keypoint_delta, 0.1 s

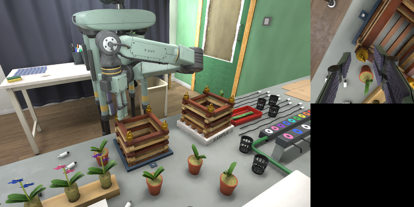R -147 320 556, 0 100 0, 86 0 -50, 40. Base. Camera 471, -1 46 89, 100 1 0

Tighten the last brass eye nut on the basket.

R500461501466500520535500480 B500500500
